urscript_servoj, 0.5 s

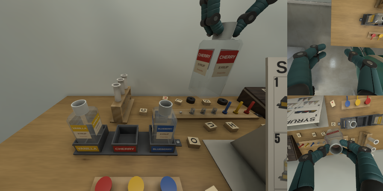R joints 98 65 -62 110 105 -97 -17, 422 -158 311, 1 4 -100, 6 100 4, 22, tips 0 -20 145, 12 19 146, -12 20 147. L joints 67 126 -41 122 -57 92 -66, 277 423 362, 0 0 -100, 0 -100 0, 47, tips 0 33 146, 12 -32 147, -12 -32 147. Torso joints 471. Base. Head 0 30. Camera 198 0 287, 87 0 -50, 0 -100 0
servoj([1.7147, 1.1272, -1.0781, 1.9220, 1.8280, -1.6945, -0.3007]) # right
rq_move(210) # right
set_thumb([0.000, -0.020, 0.145]) # right
set_index([0.012, 0.019, 0.146]) # right
set_middle([-0.012, 0.020, 0.147]) # right
servoj([1.1713, 2.1990, -0.7119, 2.1309, -0.9862, 1.6045, -1.1554]) # left
rq_move(159) # left
set_thumb([0.000, 0.033, 0.146]) # left
set_index([0.012, -0.032, 0.147]) # left
set_middle([-0.012, -0.032, 0.147]) # left
set_torso([0.471])
set_base([0.000, 0.000, 0.0000])
set_head([0.0000, 0.5193])

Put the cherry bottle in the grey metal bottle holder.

servoj([1.8629, 0.8168, -1.1341, 1.8293, 1.8355, -1.6787, 0.0114]) # right
rq_move(240) # right
set_thumb([0.000, -0.005, 0.139]) # right
set_index([0.012, 0.008, 0.143]) # right
set_middle([-0.012, 0.007, 0.143]) # right
servoj([1.1734, 2.2030, -0.7131, 2.1307, -0.9838, 1.6030, -1.1586]) # left
rq_move(158) # left
set_base([0.000, 0.000, 0.0001])
set_head([-0.0020, 0.5193])
